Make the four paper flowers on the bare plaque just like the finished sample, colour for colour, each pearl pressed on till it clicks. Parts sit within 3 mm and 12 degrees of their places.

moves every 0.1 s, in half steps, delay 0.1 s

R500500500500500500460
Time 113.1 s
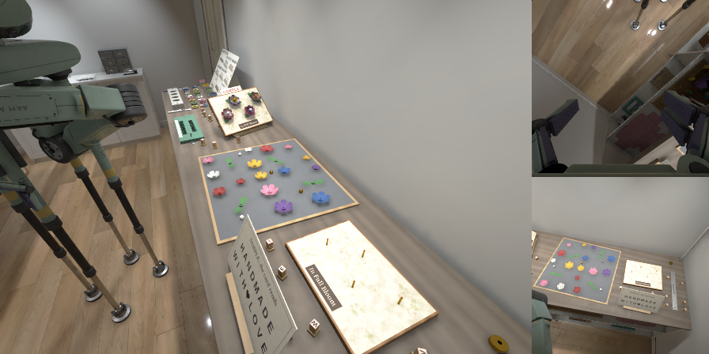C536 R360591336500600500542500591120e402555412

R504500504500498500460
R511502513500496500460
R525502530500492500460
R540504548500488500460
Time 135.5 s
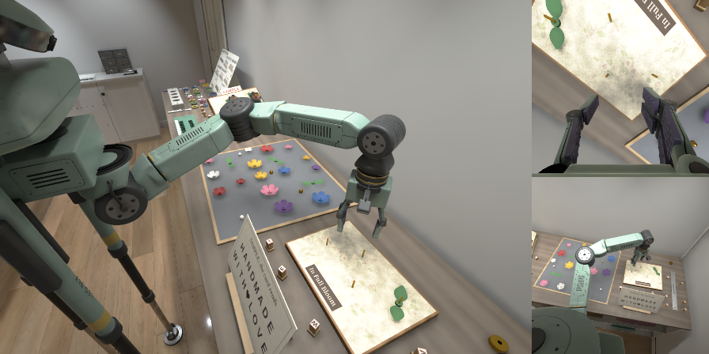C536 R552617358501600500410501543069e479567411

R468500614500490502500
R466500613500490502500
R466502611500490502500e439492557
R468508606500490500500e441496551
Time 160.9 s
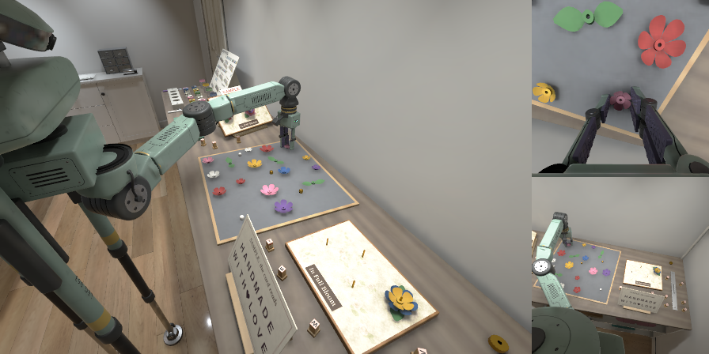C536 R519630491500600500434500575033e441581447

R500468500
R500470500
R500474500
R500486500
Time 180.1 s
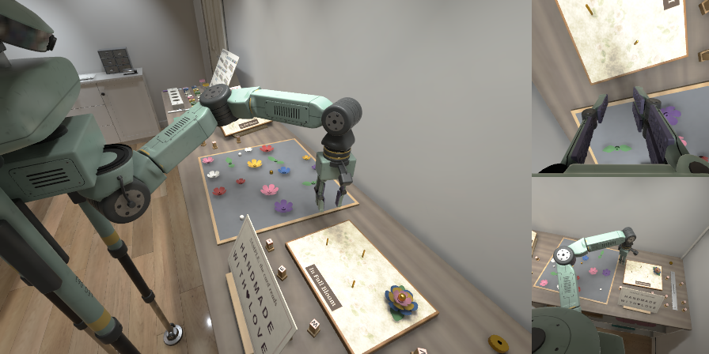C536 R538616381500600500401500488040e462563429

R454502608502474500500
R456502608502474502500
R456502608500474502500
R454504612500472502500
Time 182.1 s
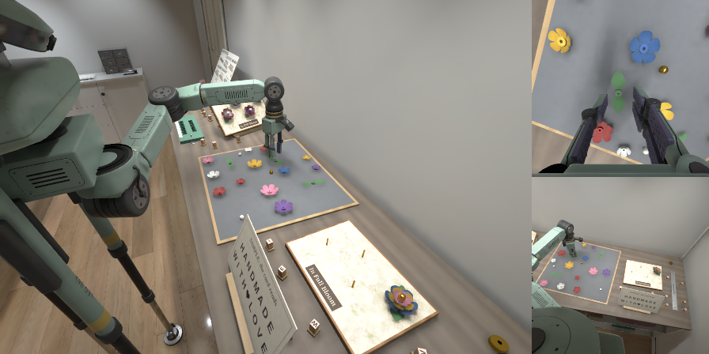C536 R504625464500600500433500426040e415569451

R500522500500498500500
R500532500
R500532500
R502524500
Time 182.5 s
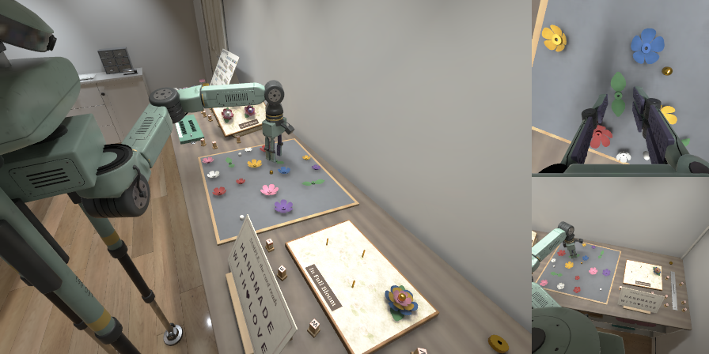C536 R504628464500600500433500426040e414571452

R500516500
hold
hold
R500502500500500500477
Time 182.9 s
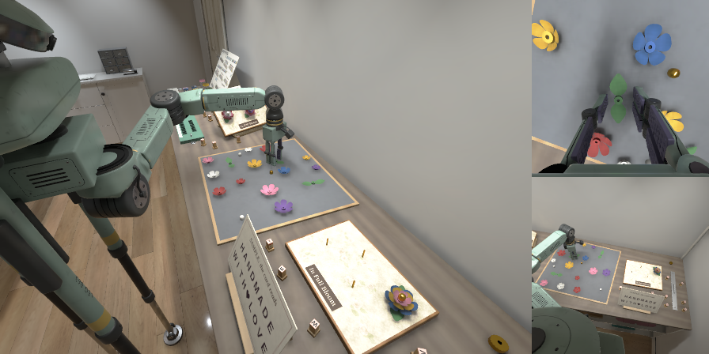C536 R504632464500600500433500426040e414572452

hold
hold
hold
hold
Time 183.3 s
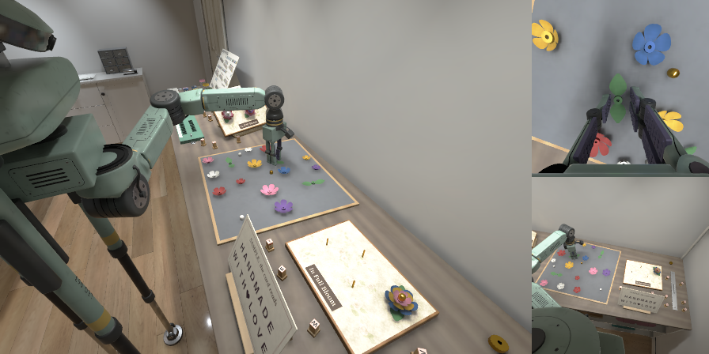C536 R504632464500600500433500425026e414572452

hold
R500498500
R500490500
R500480500
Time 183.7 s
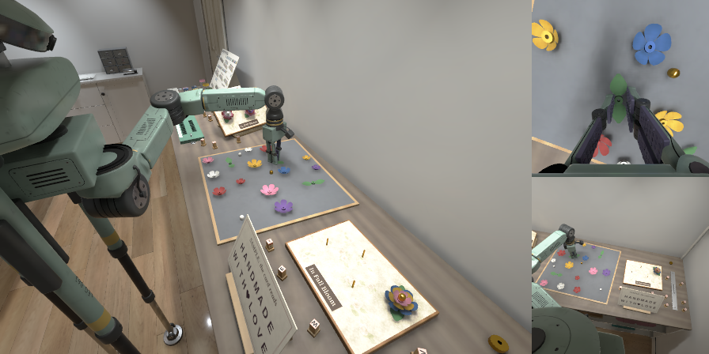C536 R504632464500600500433500426019e414572452

R500470500
R500466500
R502470500
R500476500
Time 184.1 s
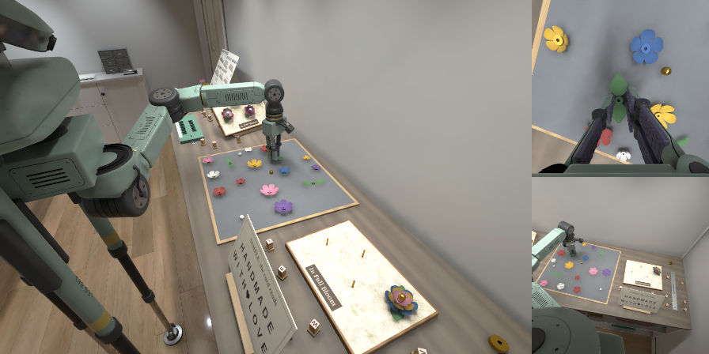C536 R504626464500600500433500426019e414570451

R500486500
hold
hold
hold
R503498490
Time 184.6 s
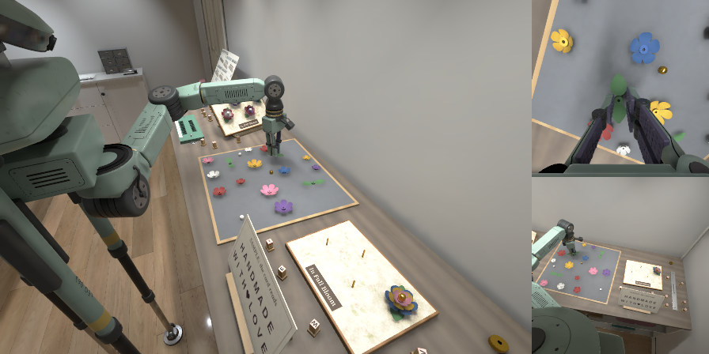C536 R504623464500600500433500426019e415569451

R506492478
R514484457
R518478435500498500500e515474489
R524476414500496500500
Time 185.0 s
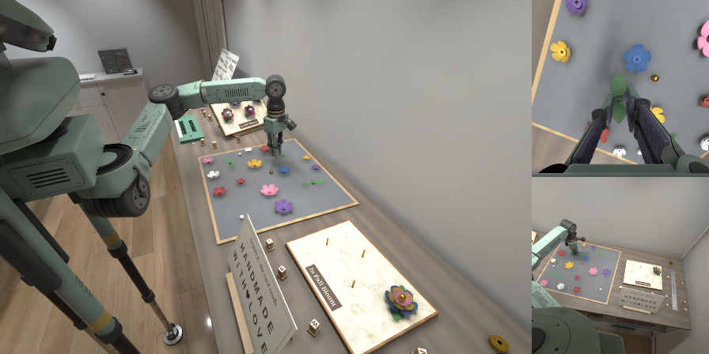C536 R506621458500600500433500425019e416567450

R529476400
R532482394500496502500
R532488388e547506494
R530494390498496500500e549516496
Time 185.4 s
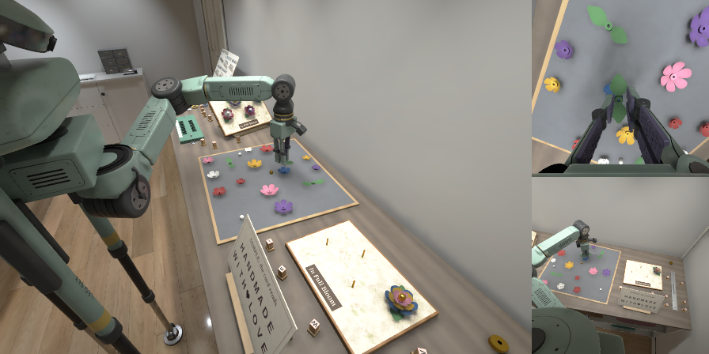C536 R512617438500600501436500424019e421562447

R532498388498496498500e551508491
R530500390500496500500
R530500388500496500500
R532500390498496500500
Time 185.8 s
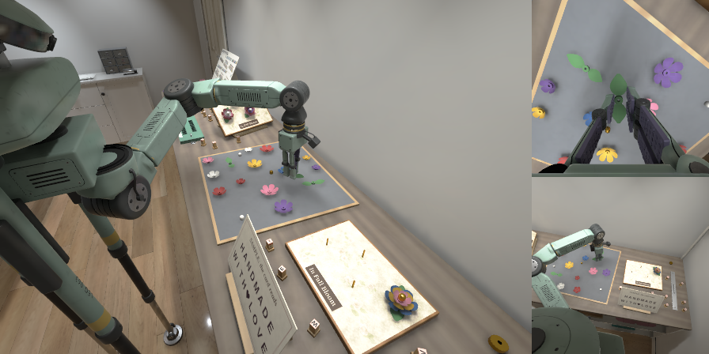C536 R518617415500600501437500422019e432563445

R532500392498496500500e570514476
R530500390e577522473
R530500392500496500500
R530498390
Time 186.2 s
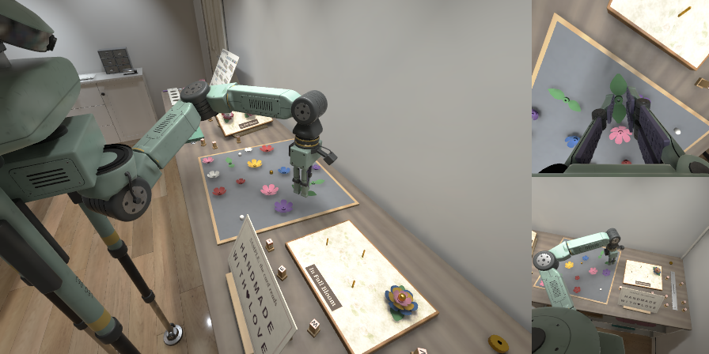C536 R525617392500600500439500420019e446564440

R532500390500496500500
R532500390498496500500
R532500392
R530498388498496498500
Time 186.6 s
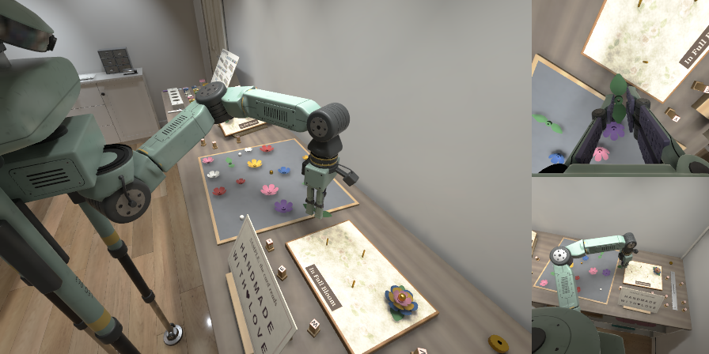C536 R531617370499600500442499419019e461562429

R532500388500496498500
R532500390
R530500392500498500500
R529502398500496500500
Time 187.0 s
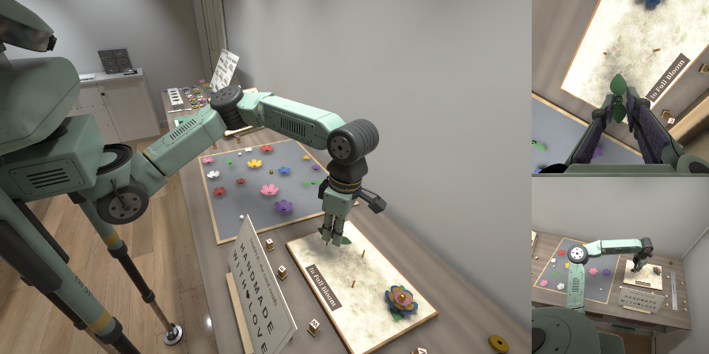C536 R537616347499600500444500417019e474561414

R527504404498496498500
R523510422
R518514439498498498500
R511516463
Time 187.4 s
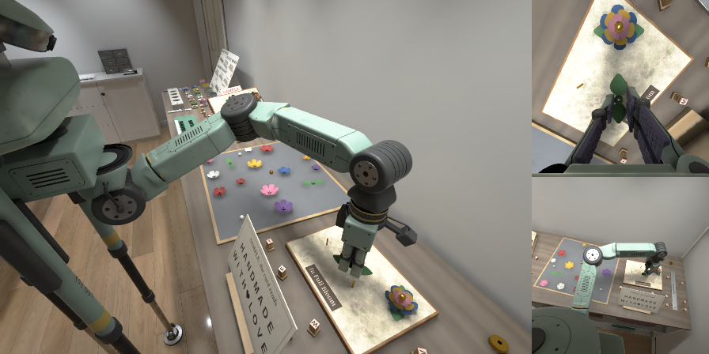C536 R543618329500600500445500416019e483562399

R506514482
R503508494500500500500
R500504498
hold
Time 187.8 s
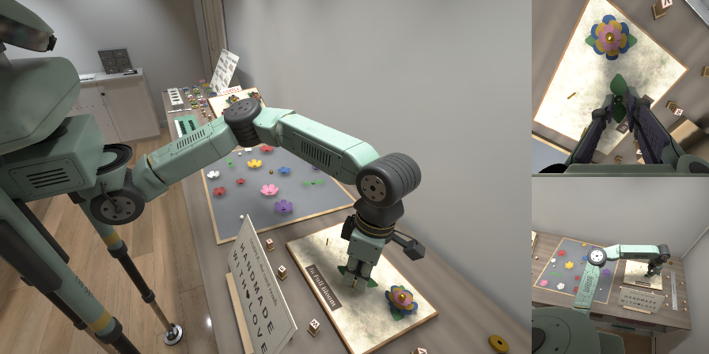C536 R544620325500600500446500416019e486564394

hold
R498506502
R498514502
R498514502
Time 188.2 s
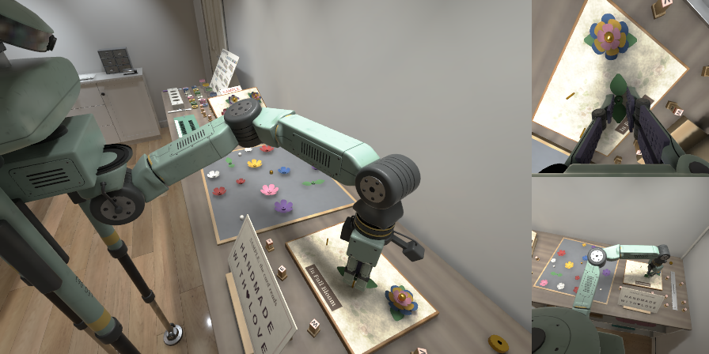C536 R543621325500600500446500416019e486564394

R500510500
R500508500
R500512500
R500520500
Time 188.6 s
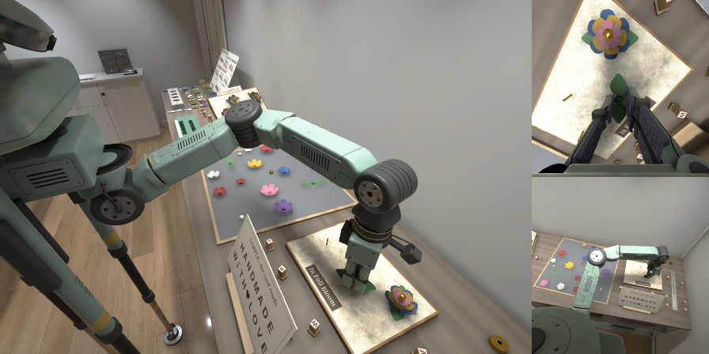C536 R543623325500600500446500416019e486565395

R500526500
R500526500
R500522500
hold
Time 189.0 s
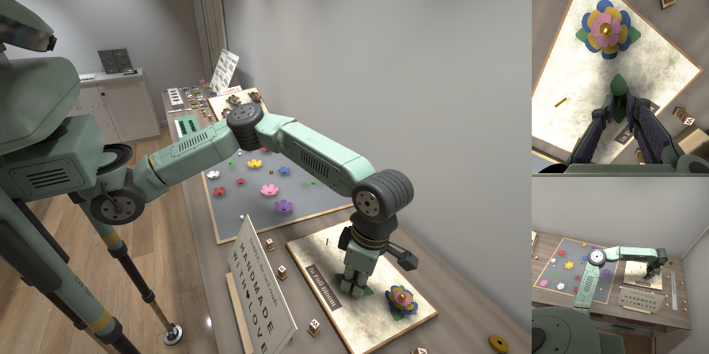C536 R543628325500600500446500416019e487567395

R500506500
hold
hold
R500500500500500500513
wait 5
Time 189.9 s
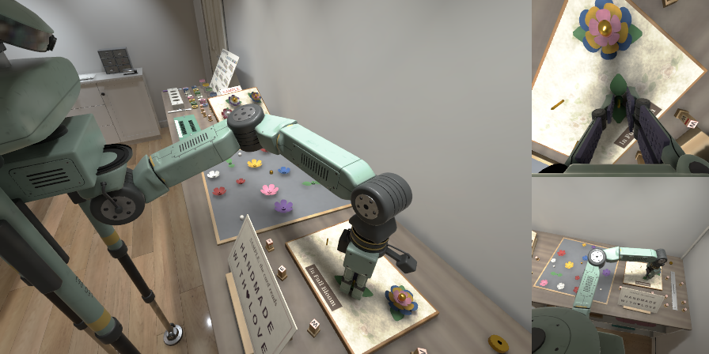C536 R543629325500600500446500416019e487568396

hold
hold
hold
hold
R500488500
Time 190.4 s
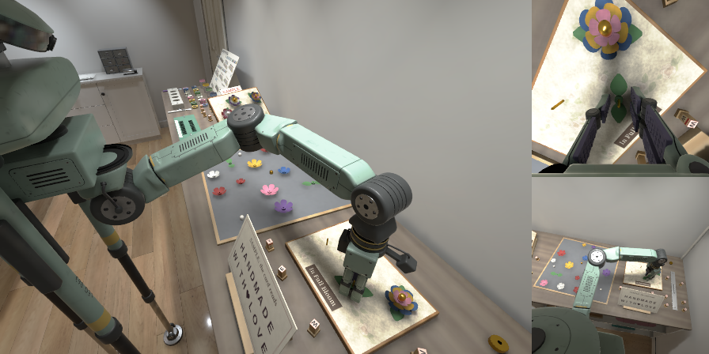C536 R543629325500600500446500416032e487568396

R500476500
R498458504
R493450513500500500537
R480452540500502500500
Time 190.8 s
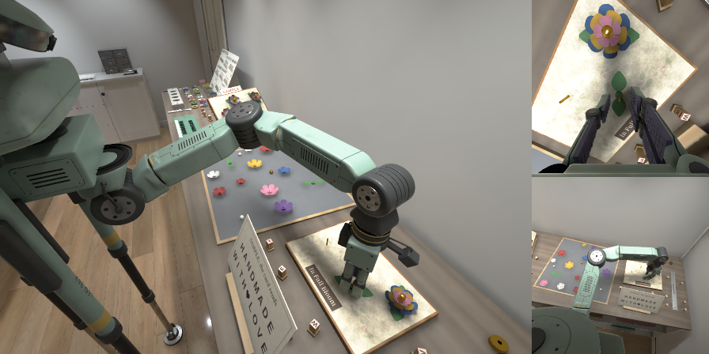C536 R543624325500600500446500416032e486566395

R468468565500506500500
R458482587500508500500
R451494598500508500500e453520594
R446500604500510500500e447532598
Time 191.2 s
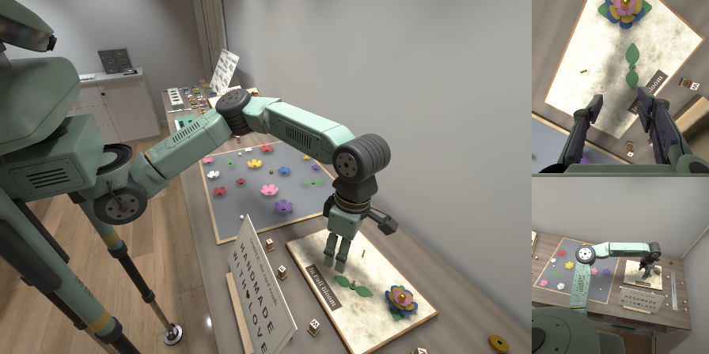C536 R536617340500600500443500418060e479561406

R448502604500510502500
R448500604500510502500
R447498602500510502500
R446502604502510502500
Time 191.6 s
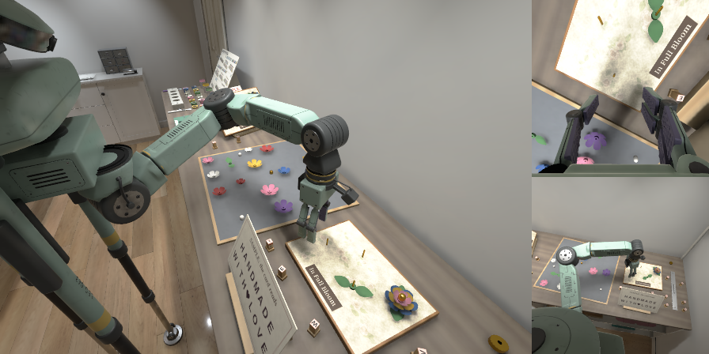C536 R525617361501600499437500422069e466565426

R446502606502510502500
R448502604500510502500e410504560
R448500606500510500500e405502554
R446500604502508500500
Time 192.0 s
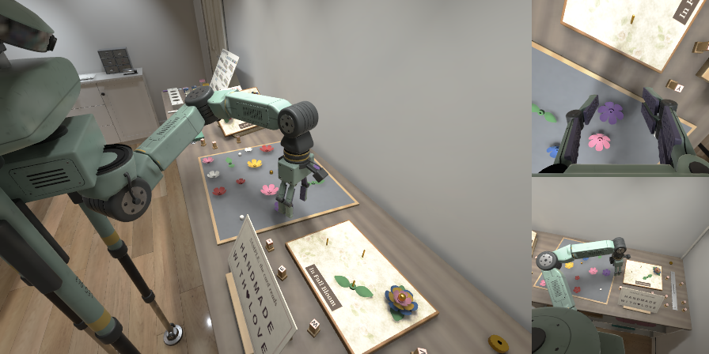C536 R514617382500600499432500427069e449567440

R447500602502508502500
R448502604500510502500
R451508600500510502500
R456518584500508500500
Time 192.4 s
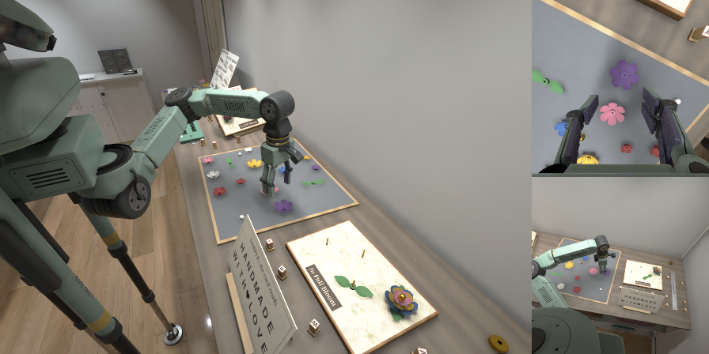C536 R504618403501600499427500432069e429570449

R466528563502506500500
R483532537502504502500
R495526516
R500514502
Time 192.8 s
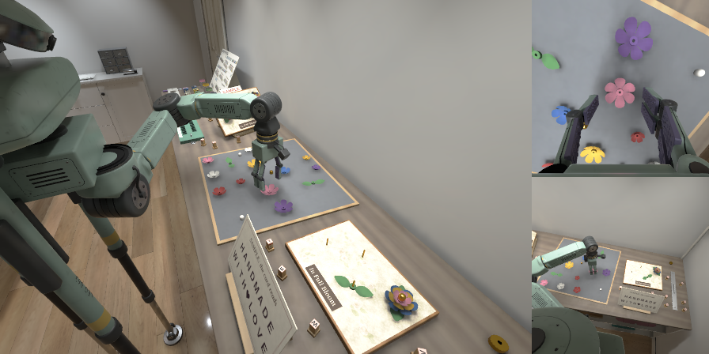C536 R498623414500600500424500435069e417575452

hold
hold
R500512500
R500524500
R500532500
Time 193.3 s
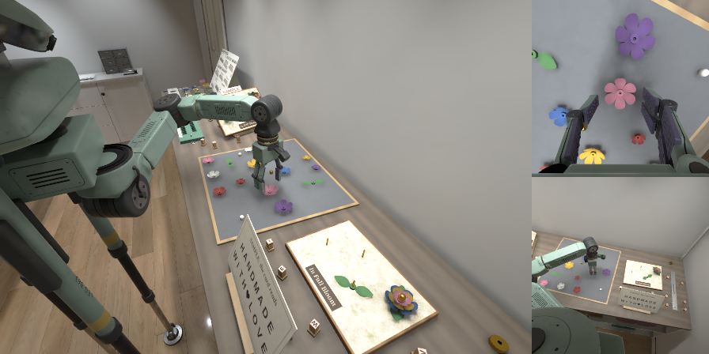C536 R498625414500600500424500435069e417576453

R500530500
R500522500
R500514500
hold
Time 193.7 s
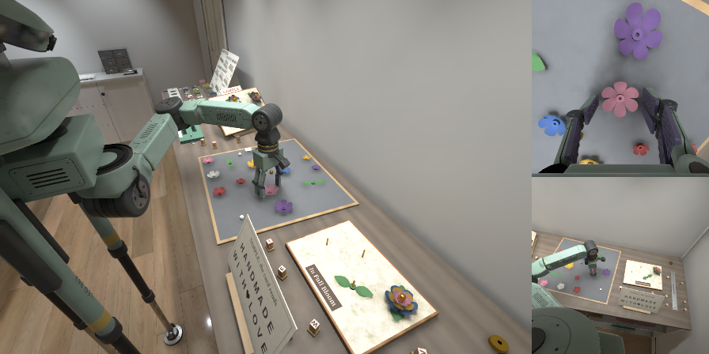C536 R498631414500600500424500435069e417579453

hold
R500500500
R500500500500502498486
hold
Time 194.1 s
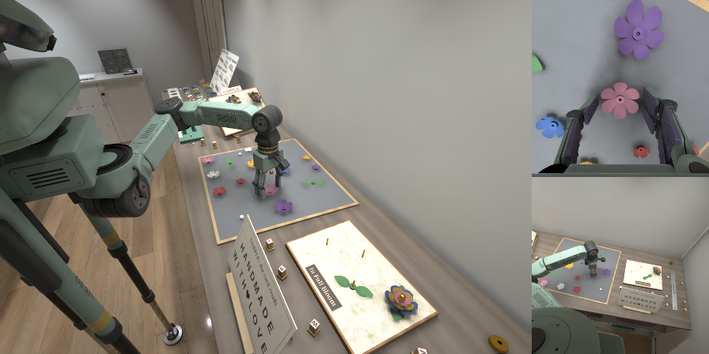C536 R498632414500600500424500435069e417579453

R500500500500500500500
hold
hold
hold
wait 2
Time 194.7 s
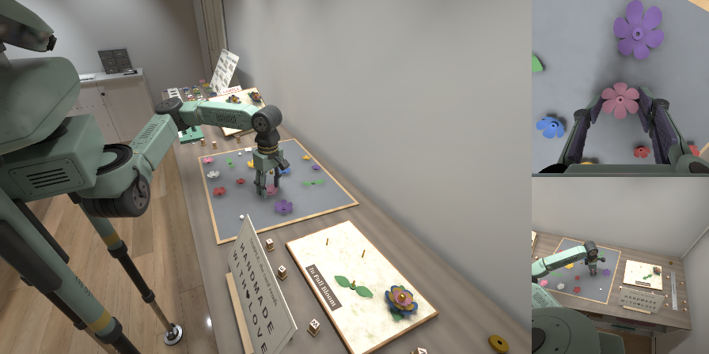C536 R498632414500600500424500435055e417579453

R500490500
R500480500
R500470500
R500466500
R500470500
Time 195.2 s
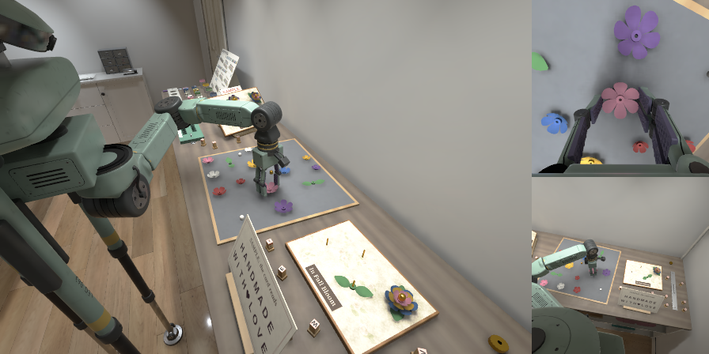C536 R498628414500600500424500435055e417578453

R500478500
R500488500
hold
hold
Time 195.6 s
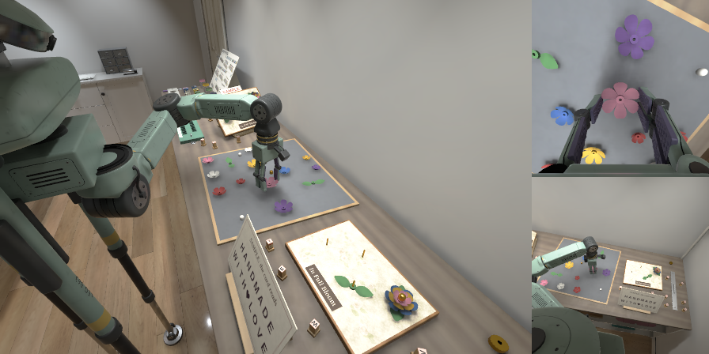C536 R498623414500600500424500435055e417575452

hold
R505496490
R510492479500502500500
R522484458
R532480439500504500500
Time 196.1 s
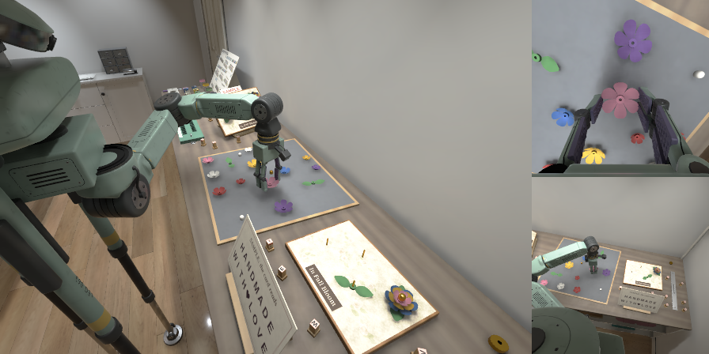C536 R499622413500600500424500435055e418574452

R544476418500506500500
R549478406500506500500
R551482398500506500500
R553488398
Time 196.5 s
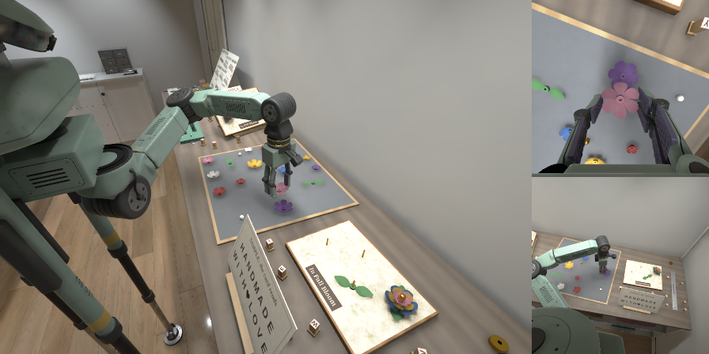C536 R507618397500600500422500438055e433570447

R554494396498506498500
R554498396498506498500
R554500396500506500500
R553500400500506500500
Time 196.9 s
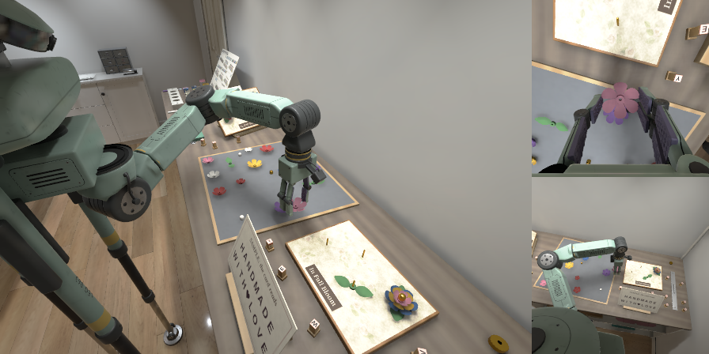C536 R518616376500600500419500441055e452566437

R554500396498506498500
R553500398498506498500
R551500398500506498500
R554502396500506498500
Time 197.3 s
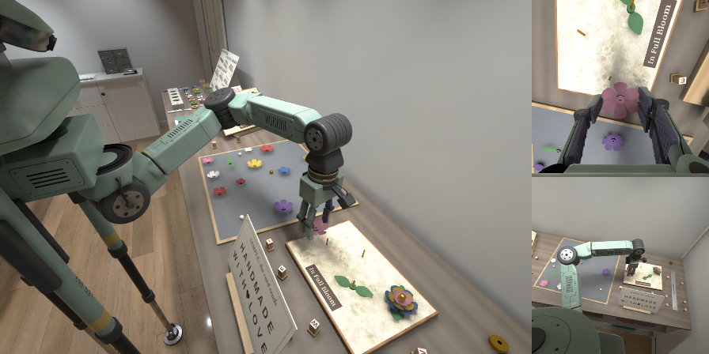C536 R529616355500600500417500444056e469565422

R551502402500506498500
R549502408
R539508425498504500500
R529512444498504498500
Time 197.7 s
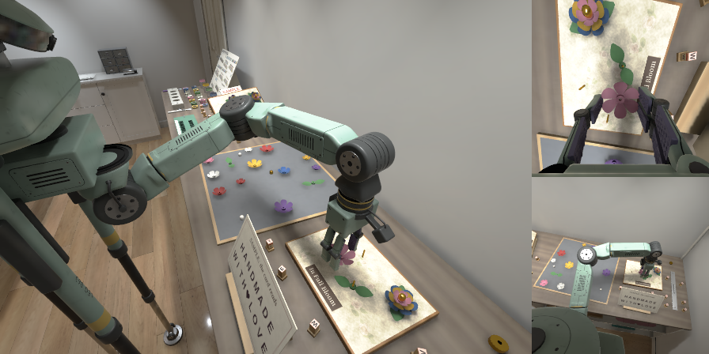C536 R539617334500600501415500448055e482565404

R519516466
R512516483
hold
hold
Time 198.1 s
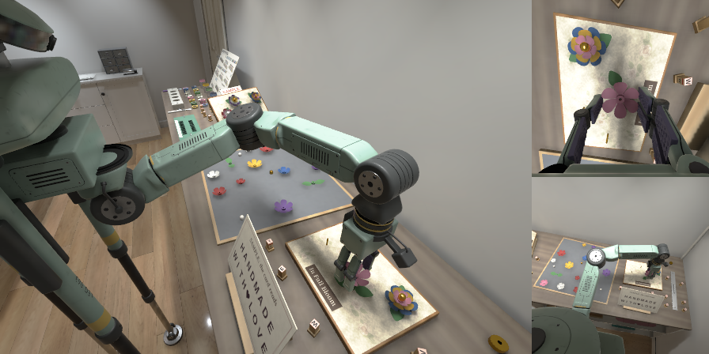C536 R543619326500600500414500449055e487567396

hold
hold
R500500500
R500504500
R498510500
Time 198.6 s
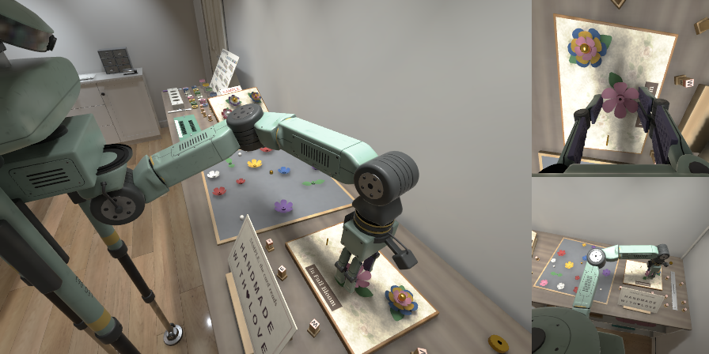C536 R544620326500600500414500449055e487567396

R498514500
R500512500
R500508500
R500508500
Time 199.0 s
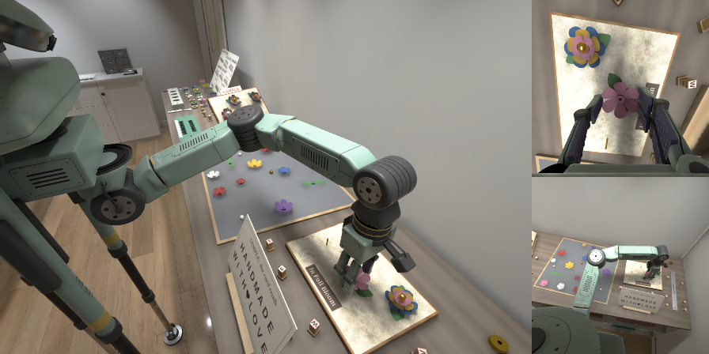C536 R544622326500600500414500449055e487568396

R500512500
R500518500
R500522500
R500520500
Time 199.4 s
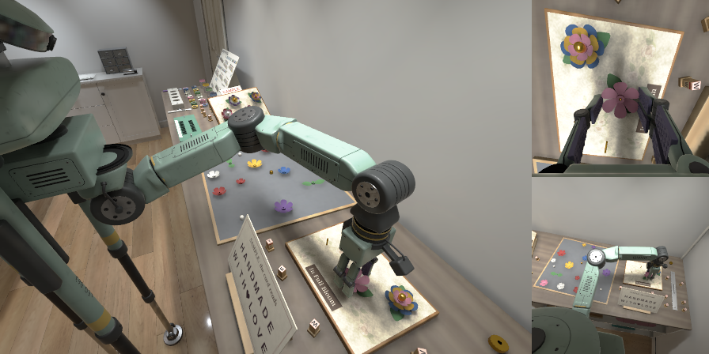C536 R543624326500600500414500449055e487569396

R500514500
hold
R500502500
hold
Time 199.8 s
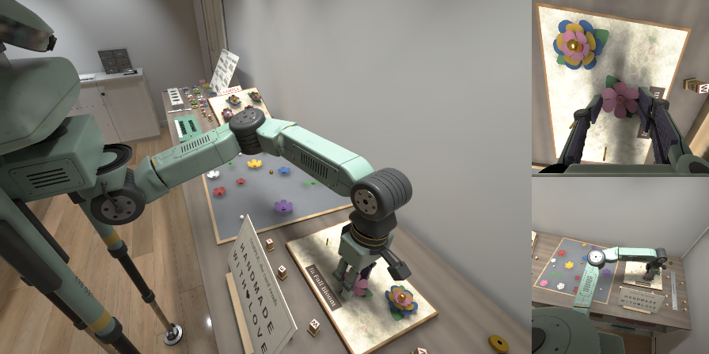C536 R543628326501600500414500449055e487571397

hold
R500500500500500502509
hold
hold
hold
